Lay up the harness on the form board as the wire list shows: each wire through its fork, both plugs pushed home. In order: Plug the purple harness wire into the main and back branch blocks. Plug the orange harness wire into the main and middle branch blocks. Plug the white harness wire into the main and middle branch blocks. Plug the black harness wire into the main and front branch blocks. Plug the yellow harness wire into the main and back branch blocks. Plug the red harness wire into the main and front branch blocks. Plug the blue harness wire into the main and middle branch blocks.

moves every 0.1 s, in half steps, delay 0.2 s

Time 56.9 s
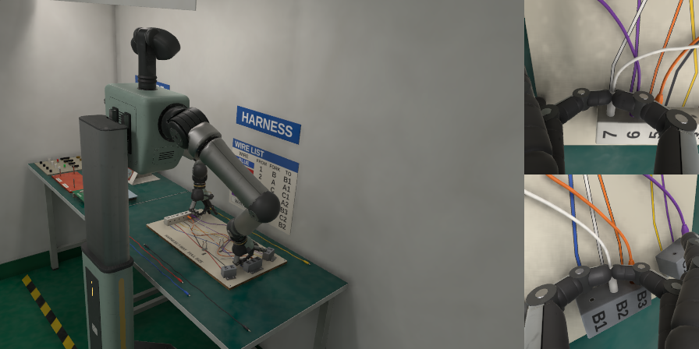C519 R505729629521587546569454556000t500491630i523578645m500507632r477587641e514624534 L443729724506599485430493429000t500509630i523409638m500493632r477417643e373624730

Lm500521485
hold
Lt500486489m500522483
R524504476t500519485m500471474r500503498 L477500521
R512502485498502496500t500514489i500506497m500478481r500504497 L486500512t500490492i500498498m500516488r500496498
R502500495500500500500t500503496i500517490m500494493r500508494 L496500502500500500500t500499496i500496496m500503494r500490493
R499498498t500494499i500517490m500506498r500514489 L497498499t500506499i500492493m500494498r500487491
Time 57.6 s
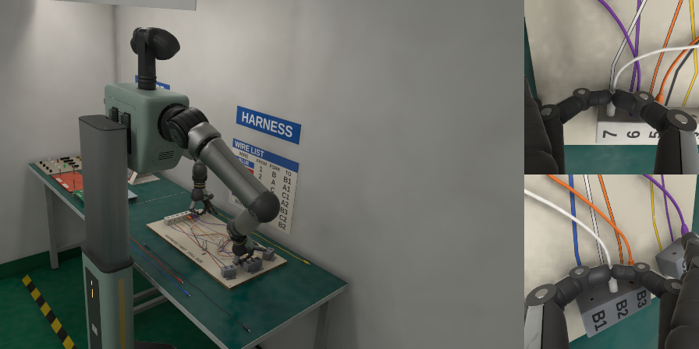C519 R505729629521587545569454556000t500491630i523578645m500507632r477587641e514624534 L443729724506599485430493429000t500510630i523407637m500493632r477413641e374624730

Rt500493500i500513491m500508499 Lt500507499i500490492m500492498r500488491
Rt500492500i500512491m500508500 L496498502t500507500m500492500
R498494496i500509493m500505501r500506495 L497494499t500504500i500494495m500495501r500496496
R494474492t500498500r500506495 L498472501t500501500i500497497m500499501r500498498
R492454481m500499500e510468481 L495450498e488476515
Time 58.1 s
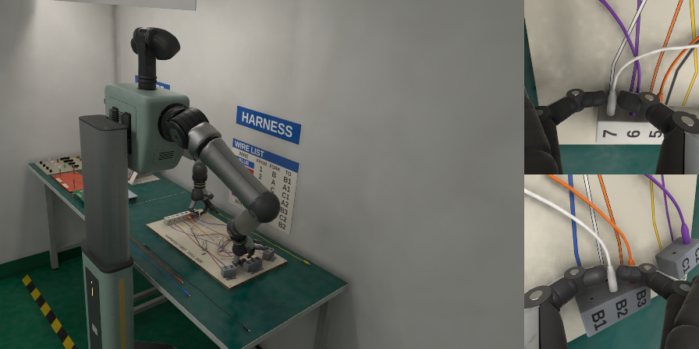C519 R505729629521587545569454556010t500485629i523596634m500513630r477597634e514624534 L443729724506599485430493429011t500515629i523401632m500487630r477399631e373624730

R495452455496500502500t500501500m500499500e513452468 L478450475501500497500i500499499m500501500e467476515
R498462431491500505500 L461462448502500495500i500497497
R500478410487500505500 L447480429502500495500
R502492397485498506500 L445492421501500493500
R502498393484498508500 L443500417501500493500
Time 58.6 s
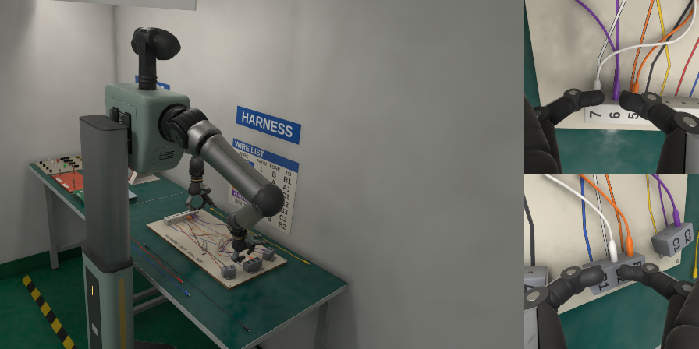C519 R505720620520588542569457558013t500483629i523603629m500514631r477602630e515614527 L439720719508599485430495429013t500516629i523400632m500485631r477397629e365620732

R501498395484500508500 L443502417501500493500
R501500395485500506500 L441502418501500493500
R501500395485500506500 L442500420501500493500
R502498393483500507500 L440500416501500493500e450494486
R499498392483498507500 L441500418501500493500e451494485
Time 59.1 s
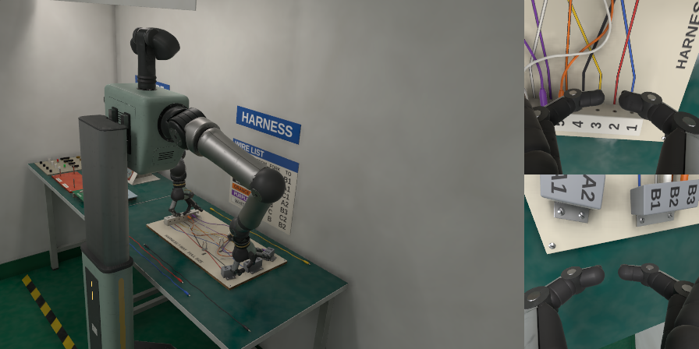C519 R505719591514595530571470563013t500484629i523603629m500514631r477603629e514598515 L424719697514598487430500429013t500516629i523400631m500485631r477397629e348620729

R500498394485498506500 L442502420503500492500e451496480
R503498394486500507500 L443502417503500492500
R502498393484500508500 L440500416501500493500
R501500395483500507500 L443500417501500493500
R501504400483500507500 L445504418503500492500
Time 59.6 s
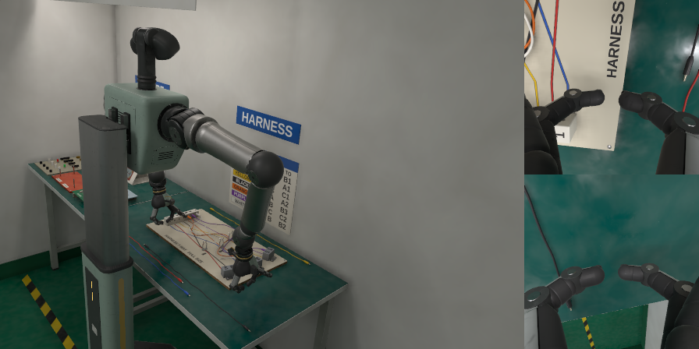C519 R506719562508599516572484567013t500484629i523603629m500514631r477603629e511584509 L408719674520597489430506429013t500516629i523400631m500485631r477397629e334619724

R500508410485500506500 L455510427504500495500
R502518436490500503500 L471518445507500501500
R501526463495500503500 L488526464509500504500
R499520485 L499518480
hold
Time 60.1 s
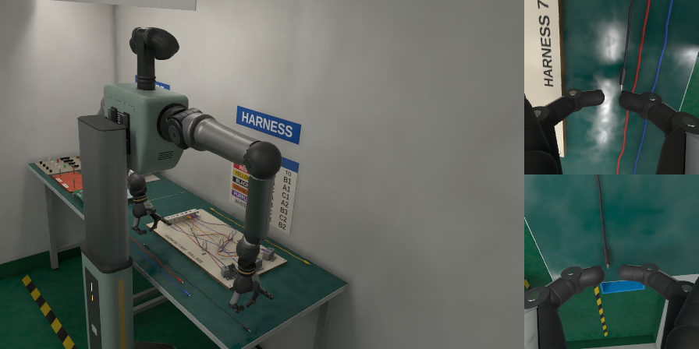C519 R506721537502600502573497569013t500484629i523603629m500514631r477603629e509578507 L395722654523597492430511429013t500516629i523400631m500485631r477397629e324624715

hold
L498500501
hold
hold
L498500501
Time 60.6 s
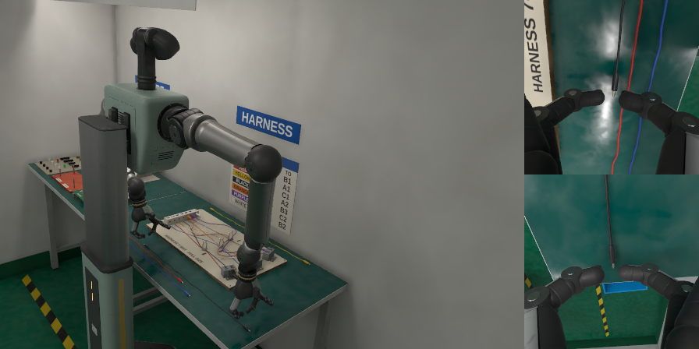C519 R506724535501600501573498569013t500484629i523603629m500514631r477603629e510580507 L395724652522597494430511429013t500516629i523400631m500485631r477397629e325627713

L499500503
hold
hold
hold
R498518501499498498500 L501520497508500507500e522528491
R498538501 L505540493517500516500
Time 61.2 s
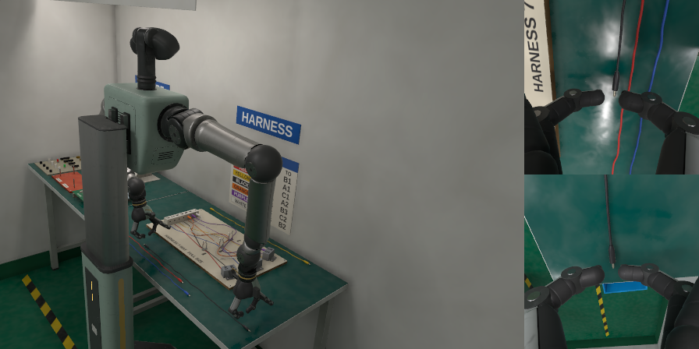C519 R506724535501600501573498569013t500484629i523603629m500514631r477603629e510580507 L395724652522597494430511429013t500516629i523400631m500485631r477397629e325627713

R498548501500498500500 L508548489518500517500
R500548500 L506546490517500516500
R498540501 L503536494512500510500
R496526502 L501526497
R496518502 L496520500
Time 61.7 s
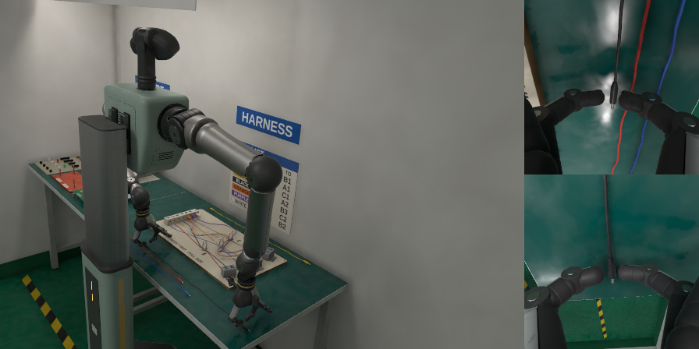C519 R506734535501600501572498570013t500484629i523603629m500514631r477603629e511589509 L396734651510599507429512431013t500516629i523400631m500485631r477397629e334639707

R497514499 L496516500500500500500
Rt500500501 L496514502i500498498
R498510501t500499501 Lt500502503i500501501
Rt500502500i500498501m500494498r500498501 L500510504t500503504i500501501
Rt500505498i500495504m500489495r500495504 Lt500504505
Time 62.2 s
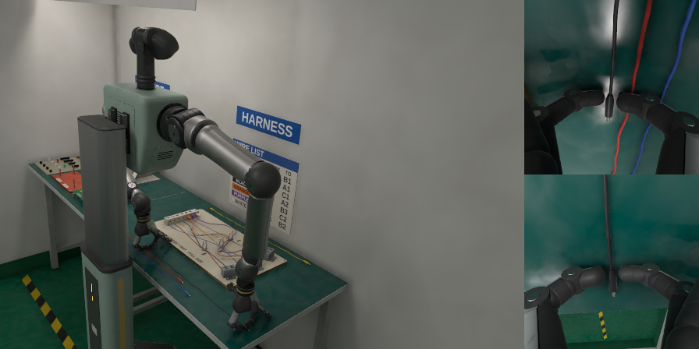C519 R506738535502600501572498570012t500484627i523603629m500514629r477603629e511593511 L396738650509599508429512431011t500514626i523399630m500485631r477397629e336642705

R498508501t500508497i500492506m500485493r500493505 Lt500502504i500499498m500502500
R501502502t500508498i500491507r500494505 L500506504t500498503i500499499m500505500
R498498501t500507499i500491507m500491496r500494505 L500502504
Rt500507498i500492506m500490495r500494505 Lt500498503m500505500
Rt500507498i500493506m500489494r500494505 L501502506t500502502m500505500
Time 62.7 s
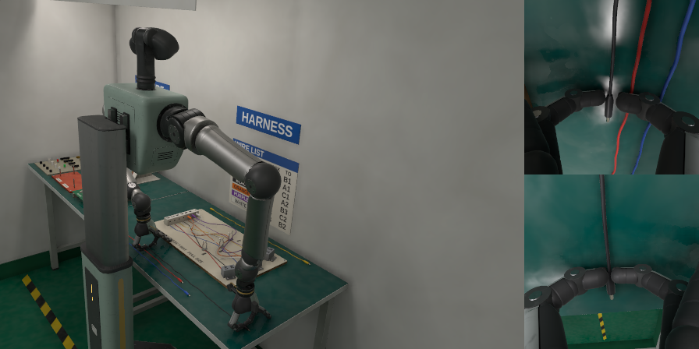C519 R507738535503600502572496569001t500488625i523598633m500507627r477599632e511594511 L396738650509599508429512431009t500513626i523398630m500487631r477397629e336642705

Rt500508497m500488493r500493505 Lm500505500
R493502495i500493505 Lt500500501m500503498
Lt500495498i500501501m500508495r500504503
Lt500491496i500504504m500513491r500506505
R494498497t500510495i500494505m500483490r500493505 L500500504i500507505m500512492r500506505
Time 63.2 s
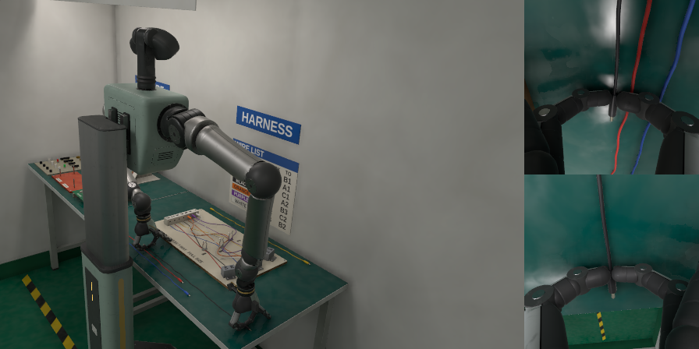C519 R507738536503600503572496569001t500490627i523596635m500508629r477596635e511593510 L396738650508599508429512431003t500514628i523399630m500493631r477397629e336642705

R494480501498500505500t500515490m500476482 L500482509494500494500t500491496i500506505r500506504
R494458506505500509500t500516489i500493505m500474480 L499458512485500490500t500491496i500505504m500513492r500506504
R499436514511502508500m500475481r500493504 L498436513478498484500t500491496i500506504m500514491r500505504e445438529
R500422521514502509500t500513492i500498501m500480486r500493504 L495422516474498480500t500490495i500502502m500515490e448420543
R500416530516502509500t500510495i500499501m500484490r500493504 L496416527473498478500t500489494i500502501m500517489r500503502
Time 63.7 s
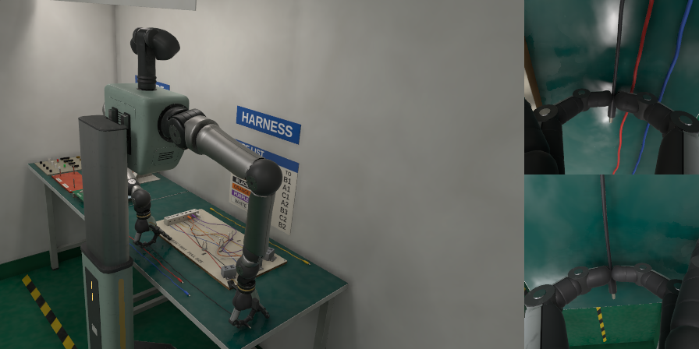C519 R506734536500600504572497569000t500490627i523589640m500507629r477590639e510589509 L397733651512599504429511430001t500512628i523404635m500493630r477405635e331638707

R501418540516502509500r500494503 L498418539475500482500i500503502m500517488r500505503
R500440564513502507500t500512493i500503498m500481487 L500440561485500488500t500489493i500502501m500518487r500505503
R499464584508502503500t500514491m500478484 L501466583t500488493i500503502m500519486
R500484595506502499500m500479484r500498501 L504484597502500499500i500503502m500520485r500503502
R500494599t500510494i500498501m500483489r500496501 L504496602506500503500
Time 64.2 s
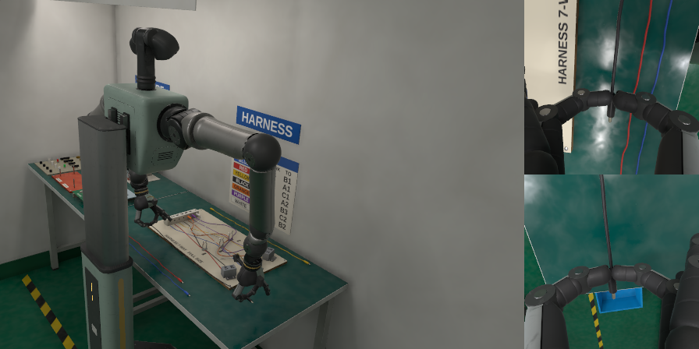C519 R506714547493598518574493567000t500491628i523586642m500507630r477581644e508572506 L397713660528595484431508428000t500511628i523409638m500493631r477411639e320614719

R499500598504500498500t500508495i500498501m500485491r500497501 L502502603509500504500t500487492i500503502m500522484r500502502
R499500598 L501502601509502504500
R499498598503500496500i500498501 L501500601509502504500t500486491m500523483r500502501
R499498598503502496500 L501500601509500504500m500524482
R497500597503502496500 L503502600509500504500t500485490i500501500m500524481
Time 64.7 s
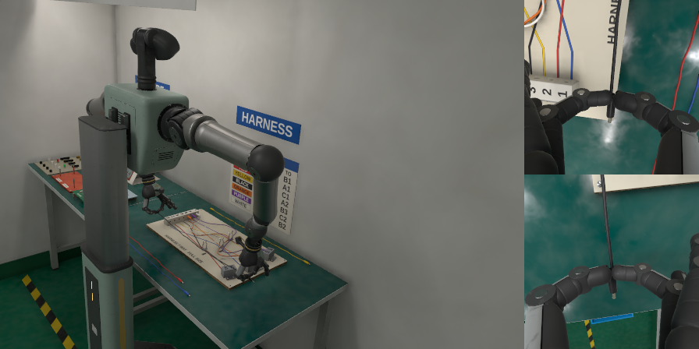C519 R507712573494598521574490567000t500491629i523585642m500508631r477577645e512582509 L398711687526596488431510429000t500510628i523413641m500493631r477413641e319602724

R497506590e524560546 L501506592509500504500m500525480r500502501
R500524568502500499500i500498501 L501524570508500503500t500484489i500502501r500502501
R502542538502500499500 L499544541505500502500i500504502m500526479r500503502
R498552513t500510494m500484490r500501500 L498552517
R498550501t500509495i500498501m500485491 L499548503t500483488i500504502m500527477r500502501
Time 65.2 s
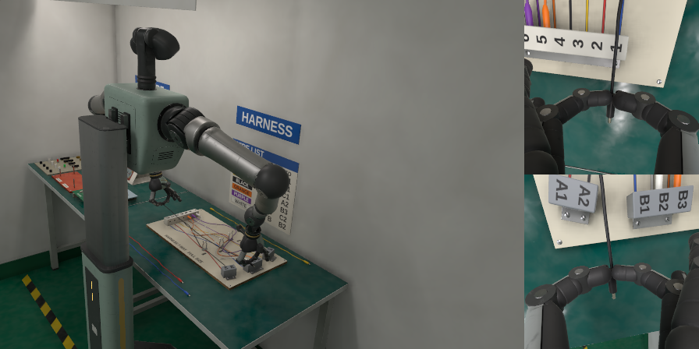C519 R507714597497597523574487566000t500491629i523584643m500508631r477577645e517598520 L399714713523597496430513430000t500510628i523415641m500493631r477416642e321600726

R496538500 L501538493
R491524505501500497500 L504524491t500482487i500503501m500528476r500502501
R489500508506500494500 L508502489504500495500m500529475r500502501
R486484512511500492500 L511484487506500490500
R485474510514500488500 L510474485509500486500
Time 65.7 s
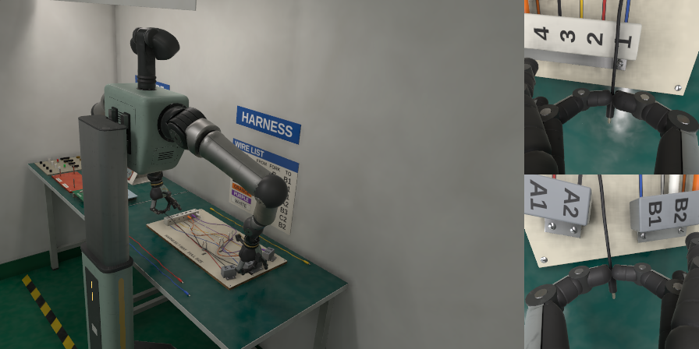C519 R507725600497597523574486566000t500491629i523582644m500508631r477578645e517607524 L400725714522597497430514430000t500510628i523419644m500493631r477419644e324607725

R483474511515502485500 L514472484509500486500i500501501r500502501
R472480524515508485500 L532478483510500488500
R461488537512514485500 L552488484511500487500
R447498550510520485500t500510493i500499500m500484489 L575498483511500490500e530542502
R441504556509524486500t500510494r500499500 L585504485510500493500e545554504
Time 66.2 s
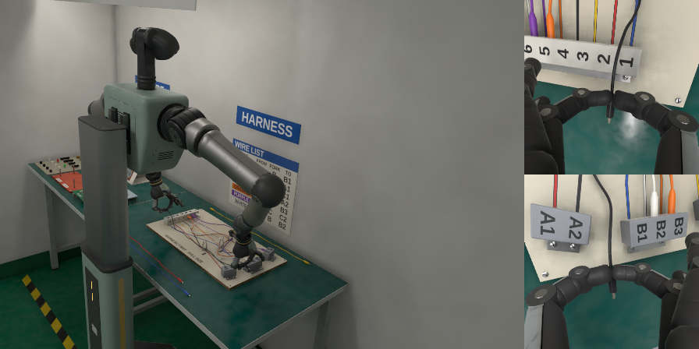C519 R502720605509593535573470561000t500491629i523582644m500508631r477578645e515605520 L405720711532595504432526431000t500510628i523421645m500493631r477421645e321605724

R440506557507526487500t500511493i500499500m500482488e474588541 L586504487510500493500
R439506552507526487500t500514491i500498501m500478484e466596552 L580506485510500493500
R449520540505522488500t500512492i500497501m500481486 L566520488508500494500
R466538522503514492500t500514491m500478484 L542538494504500495500
R483544511503508496500t500515489m500476481 L520542499503500496500
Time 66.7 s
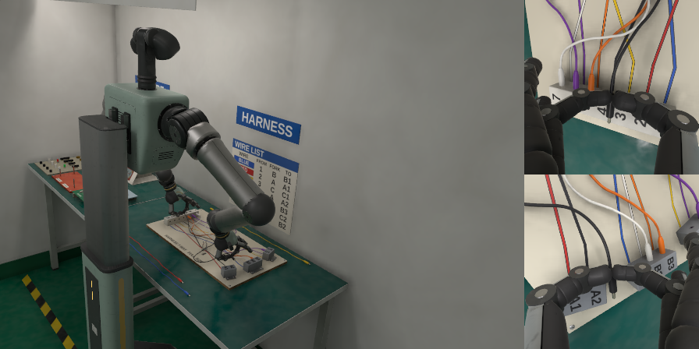C519 R488720620528588538580457541000t500491629i523580644m500508631r477577645e508626529 L427720707540591512435538434000t500510628i523422645m500493631r477422645e332619723

R496538502t500513491i500498501m500479485r500499500 L504536500
R500522496t500509494i500498501m500484490r500498501 L498520501
Rt500507496i500499500m500488493r500501500
Rt500505497i500504498m500491495r500505498
R500498500t500503498i500509495m500494497r500509496
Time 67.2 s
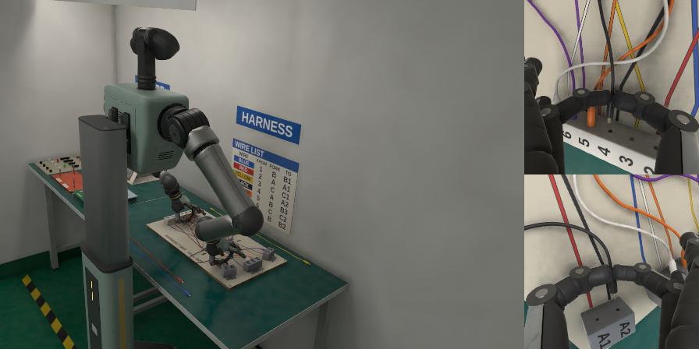C519 R484730623534587537582454535000t500491629i523576646m500508631r477576646e502637535 L433730707542590514436540435000t500510628i523422645m500493631r477422645e337627721

Ri500512494r500511494
Ri500511494r500510494
Ri500509495m500493496r500508495
Rr500506496
R501498497495502496500i500504498
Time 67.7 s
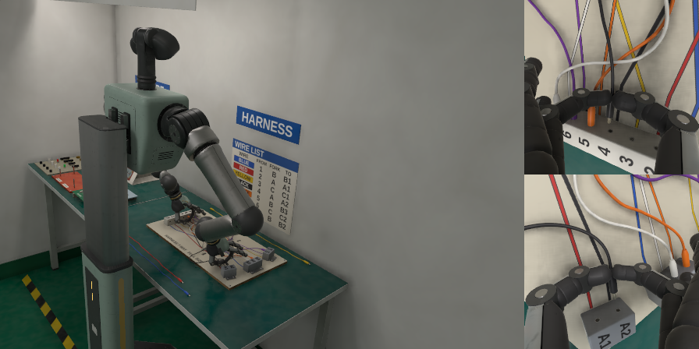C519 R484730623533587537581454535000t500490629i523586640m500508631r477587641e502637535 L433730707542590514436541435000t500510628i523422645m500493631r477422645e337627721

R502498495486506491500
R503500492479510491500
R503500492477512490500
R501498493482510491500 L499500498
R500498496490504494500i500500499r500501499
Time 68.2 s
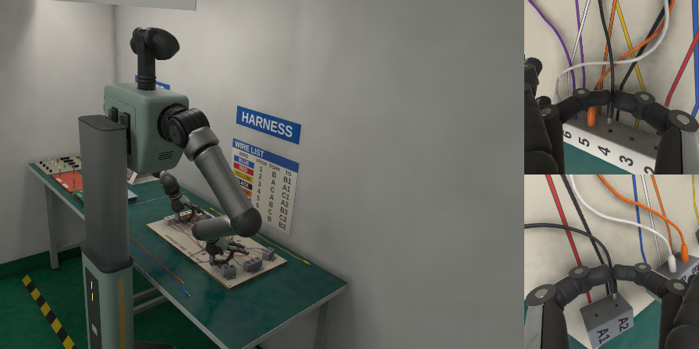C519 R485730622539588528581453536000t500490629i523593637m500508631r477592637e501640540 L433730707542590514436541435000t500510628i523422645m500493631r477422645e337627721

R501500497496502497500
hold
hold
R498496496509496504500i500501500 L496496497505498504500
R500494496518492509500 L492494497510496511500
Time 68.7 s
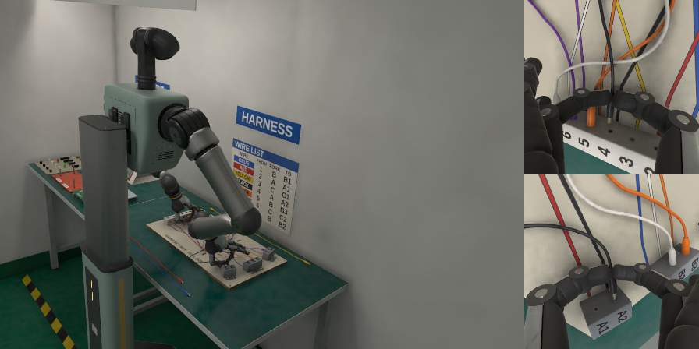C519 R485730621544588518580453536000t500490629i523592636m500508631r477593636e501643547 L433730707542590514436541435000t500510628i523422645m500493631r477422645e337627721

R503496492518490509500 L494494497512498510500
R503498492515492508500 L494496497509498509500
R501500493510496506500 L496500500
R503502494 L497502506
R503502494 L495504507
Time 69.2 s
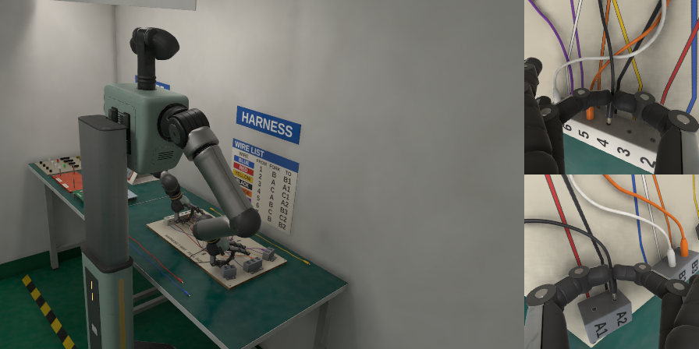C519 R485729620537588531581453535000t500490629i523594636m500508631r477593636e501638535 L431729707535591521434541437000t500510628i523422645m500493631r477422645e339628720

R504500491 L492502506
R502498487 L489500506
R504498486 L490498507
R502498487 L491496505
Rr500501500 L493498504
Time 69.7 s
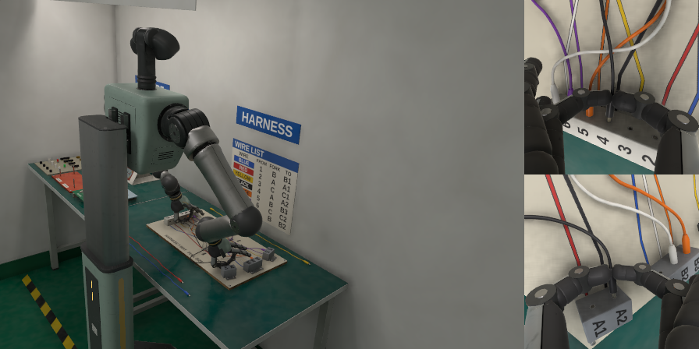C519 R486730619536588532581454535000t500490629i523594636m500508631r477593636e501636533 L430730708535591522434540437000t500510629i523422645m500493631r477422645e338628720

Ri500501499 L495498503
Rr500502499
Ri500502499 L493498504503500501500
R504500486496500497500i500502499 L490498507504498503500
R508502480493500495500r500501499 L486498512505496504500
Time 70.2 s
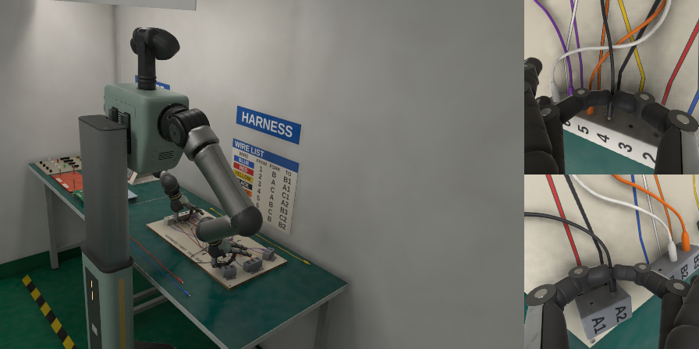C519 R487729618536588533581454535000t500490630i523594636m500508632r477595636e501636532 L430730709535591521434540437000t500510629i523422645m500493632r477422645e338628720

R508502477493500495500t500505497i500501499 L483500516506496503500
R508502476494500497500m500492495 L481500519506498503500
R511502474t500506496m500491494r500499501 L477500521505498504500
R513504473495500498500t500507496i500499501m500490494 L477500521505498504500t500481486m500530474
R508504480 L477500521505498504500
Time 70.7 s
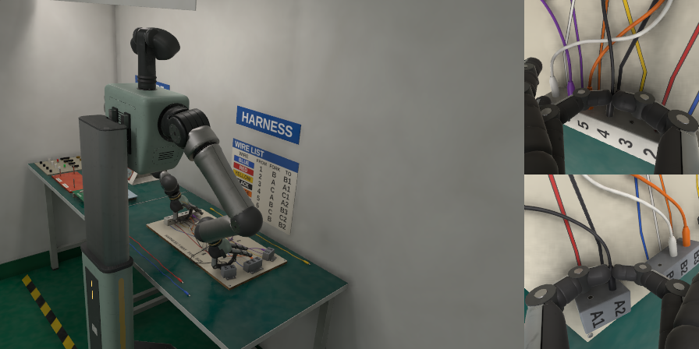C519 R488729616538588530580453537001t500490630i523596635m500508632r477596635e501636532 L429730710533591524434541437000t500510629i523422645m500493632r477422645e337628720

Rt500508495i500498502m500488493r500498501
Ri500500499m500487493r500498501
Lt500481485m500531472
Rt500509494i500501499m500486492r500498501
Rt500510494m500485491
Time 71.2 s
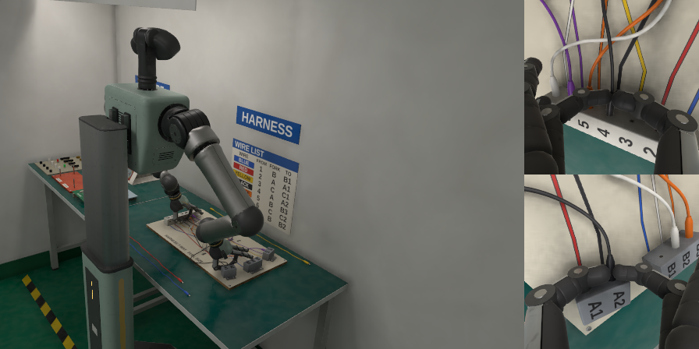C519 R489729614538588528580454538002t500489630i523596635m500509631r477593636e502635531 L429730710533591525434541437000t500509629i523422645m500493632r477422645e338628720

Rt500508495i500503498m500488493r500499501 L479502520m500530473
R502500495t500503498i500501499m500496498r500501500 L487500509503498501500t500489490i500494497m500521482r500494497
R499500498500500500500t500499500m500500501r500501499 L497498499500500500500t500504497i500486492m500500494r500486492e505498504
Ri500499500m500501500 L498498496t500516500i500477485m500483498r500477485
R499500498t500499500m500501500 Lt500519501m500480499
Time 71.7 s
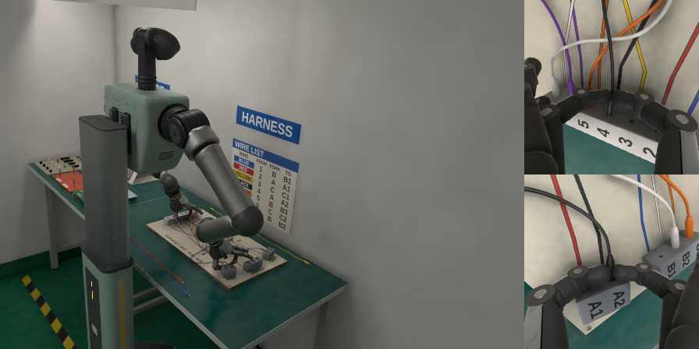C519 R489729614538588528580454538002t500489630i523594637m500509631r477592637e502635531 L429730710532591525434541437000t500510629i523420644m500493632r477420644e338628720

Rt500498500m500501500 Lt500517502m500480500
R498496496t500496500i500502499m500503500 L499494498t500509501i500495495m500491500r500494495
R493474495t500492500i500504498m500508500r500504498 L495474496m500498500
R492454493500498500500t500490499i500506496m500510499r500507496e513484495 L492452493
R508452503497488499500t500487499i500506495m500511499r500508495e526468493 L501450502503510501500
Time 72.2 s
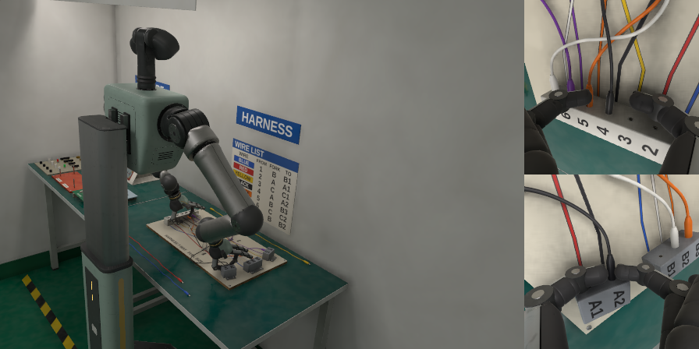C519 R488728614538588528580454538007t500486630i523594636m500511631r477592636e502634531 L428729710532591525434541437037t500527629i523399630m500473630r477398630e338627721

R529460516494478497500t500487501m500510500r500505496 L515460515505520504500i500499500
R543476525491470496500t500492501i500504496m500507500r500503497 L522476525505526509500i500500501
R551492528490466494500r500503497 L527490529505528509500t500499499i500500501
R552498527490466494500t500499500i500504497 L527498529506530506500
R551498528489464497500t500500499 L524500528506530506500
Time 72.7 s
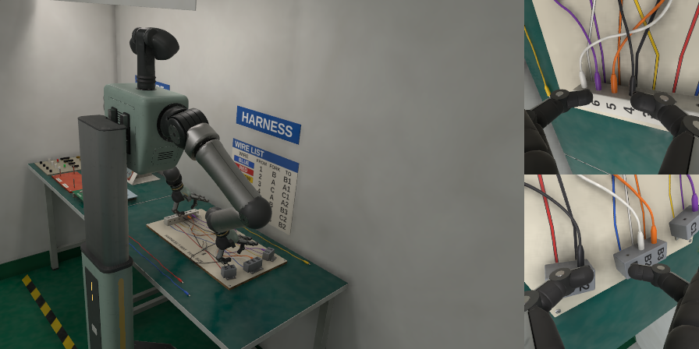C519 R495719617535589530571454554035t500472630i523599632m500525631r477599632e508626528 L431719713533592523423540449037t500528629i523397629m500474630r477397629e338623724

R547498525489464497500e525482516 L524498528506530508500
R547498525489466497500 L526498527506528508500i500499499
R550498526488466495500r500504496 L527498529506528508500
R549500528488464495500 L527498529505530509500
R549500528489464497500 L526498527504530507500i500498498
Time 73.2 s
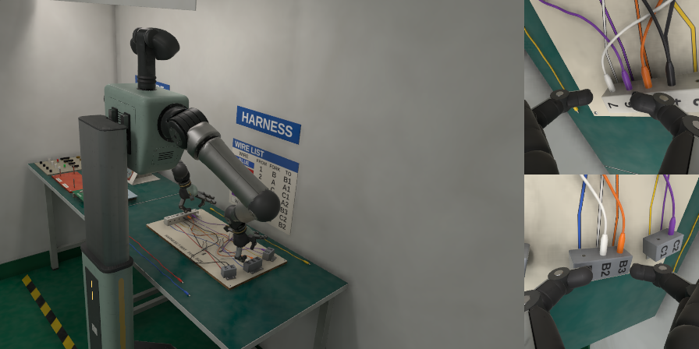C519 R509719625529590532547458578036t500472629i523603629m500526631r477600632e514621531 L439719721532593519410536475036t500528629i523399630m500474630r477397629e345623727

R551498528489466497500 L526496527506530506500e534492514
R548496527491466496500 L526498527506530508500
R546498528490466494500 L524498528506530508500
R549498528488466495500 L524498528506528506500
R549498528489466497500 L526498527506528506500
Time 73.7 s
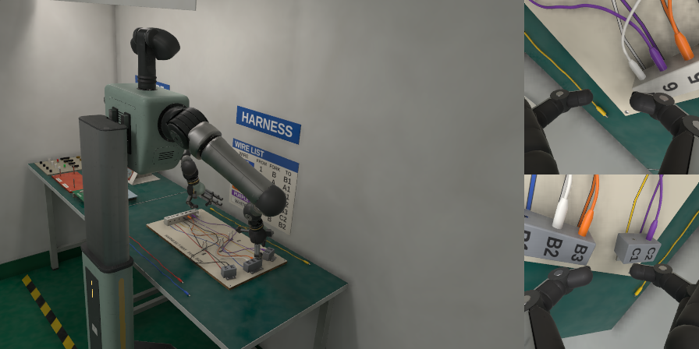C519 R522719632523592531516465592036t500472629i523603629m500526631r477600632e518620538 L446719729530594515405529504036t500527628i523399631m500474630r477397629e353621730

R549496528491464496500e519492544 L526498527506530508500
R551498528490464494500 L526496527506530508500
R551498528488466495500 L525498530506530508500
R548498527488466495500 L526498527504530507500
R549496528490466494500 L526496527504530507500
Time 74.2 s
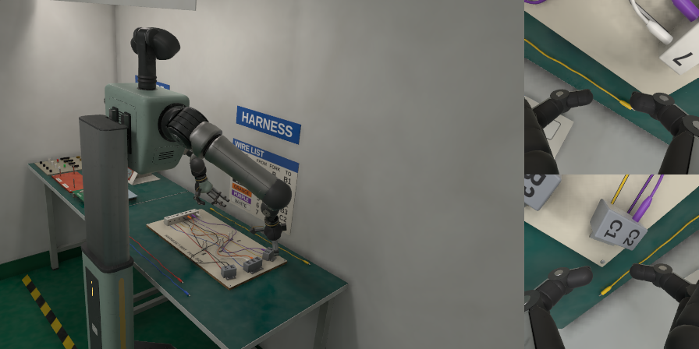C519 R536719640517594529483474595036t500472629i523603629m500526631r477600632e523619549 L454718737527595512408522532036t500527628i523399631m500474630r477397629e363620732

R549498528490466494500 L527496529506530508500
R549498528488466495500 L526498527506530508500
R548498527488466495500 L526498527506528508500
R546496528490466494500 L524498528506528508500
R546498528490466494500 L525498525506528506500
